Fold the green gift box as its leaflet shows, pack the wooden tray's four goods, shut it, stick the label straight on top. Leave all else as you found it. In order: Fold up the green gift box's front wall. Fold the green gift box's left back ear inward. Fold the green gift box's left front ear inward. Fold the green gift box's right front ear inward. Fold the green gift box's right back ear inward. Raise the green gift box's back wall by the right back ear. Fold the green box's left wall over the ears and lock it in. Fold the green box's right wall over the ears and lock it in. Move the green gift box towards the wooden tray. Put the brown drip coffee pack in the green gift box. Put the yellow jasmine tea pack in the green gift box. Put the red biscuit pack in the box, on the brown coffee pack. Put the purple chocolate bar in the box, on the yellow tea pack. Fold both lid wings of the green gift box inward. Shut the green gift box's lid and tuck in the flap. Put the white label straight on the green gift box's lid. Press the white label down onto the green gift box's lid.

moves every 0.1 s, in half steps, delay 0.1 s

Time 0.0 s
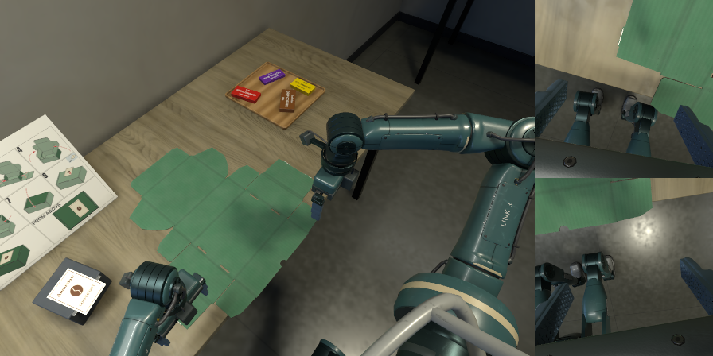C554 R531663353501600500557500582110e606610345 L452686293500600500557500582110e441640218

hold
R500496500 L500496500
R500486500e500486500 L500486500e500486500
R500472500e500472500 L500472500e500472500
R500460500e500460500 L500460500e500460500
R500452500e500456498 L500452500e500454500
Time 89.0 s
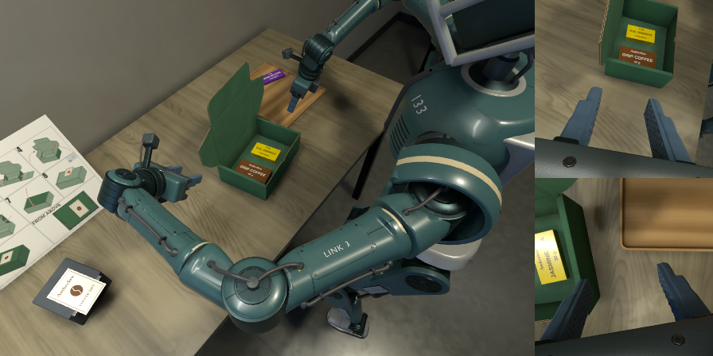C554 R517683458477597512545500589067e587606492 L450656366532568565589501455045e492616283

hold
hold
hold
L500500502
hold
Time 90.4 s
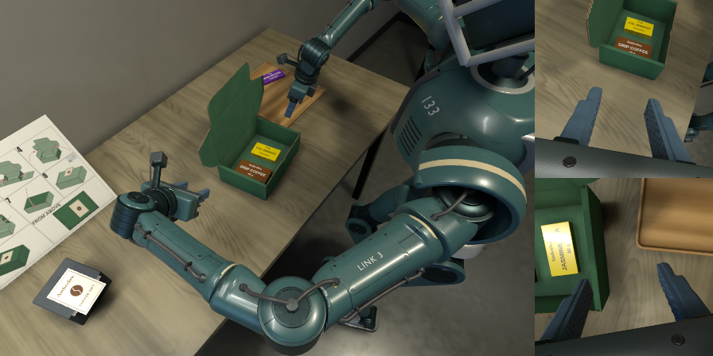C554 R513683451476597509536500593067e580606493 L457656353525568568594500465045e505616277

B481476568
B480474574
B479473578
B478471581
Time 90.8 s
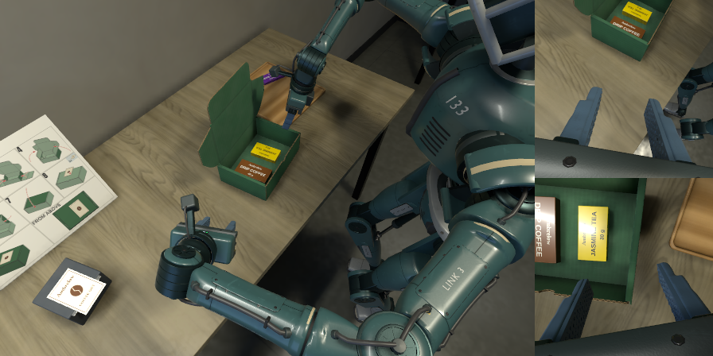C554 R509683438475597504516500599067e567606492 L474656330511568572599501485045e534616266

B478471581
B478471582
B479472580
B479473576
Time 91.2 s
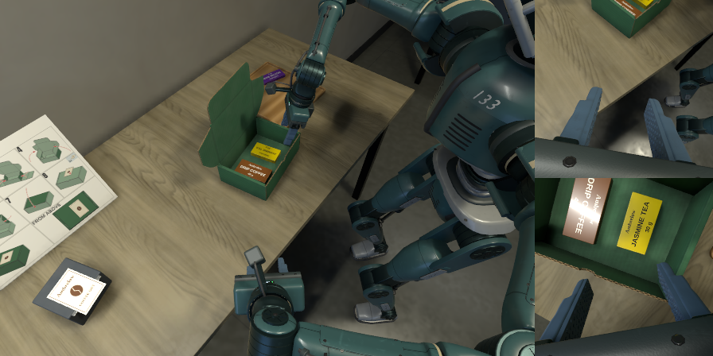C554 R508683422474597498492500600067e550606488 L499656309493568573600501508045e573616260

B481475571
B483478564
B485481556
B487484547
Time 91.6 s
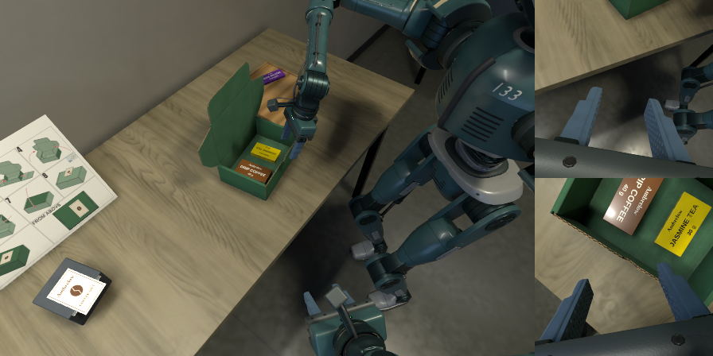C554 R509683408475597493472500596067e537606482 L523656296479568570596501528045e607616263

B489487537
B492491527
B495495515
hold
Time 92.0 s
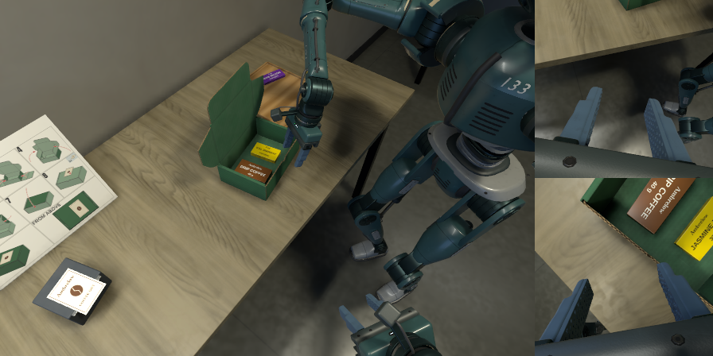C554 R511683402476597490463500593067e530606477 L536656291472568567593501538045e625616268

hold
hold
hold
hold
R495496546500504500500
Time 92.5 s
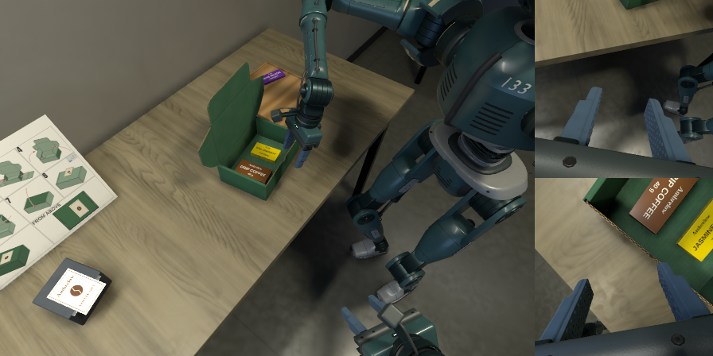C554 R511683401476597490463500593067e530606476 L536656291472568567593500538045e626616268

R490494594502508502500
R489496618502512502500
R491498616500514500500
R491502614498516500500e572512595
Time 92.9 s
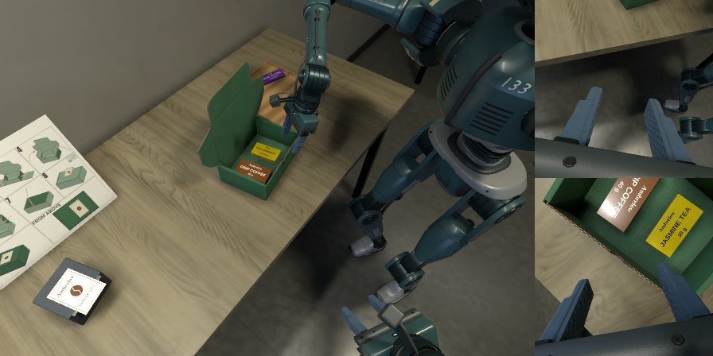C554 R510682417475596492467499594067e537607491 L536656291472568567593501538045e626616268

R491506614498518500500e577514587
R491508614498518498500
R491512616498520498500
R491514616496522498500
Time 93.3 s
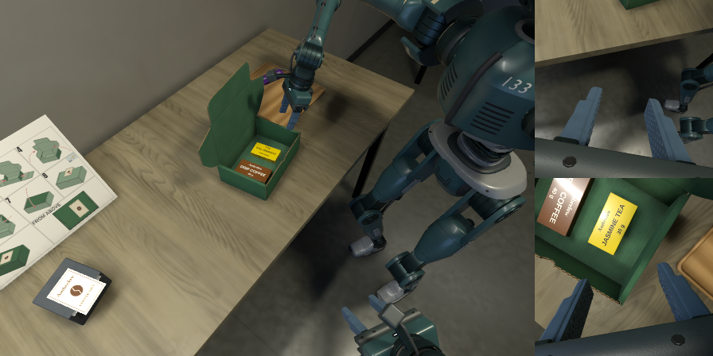C554 R508683441475597493479502598067e553611509 L536656291472568567593501538045e626615268

R487514615496524498500
R483516613498524498500
R477518611498526498500
R465520608500526498500
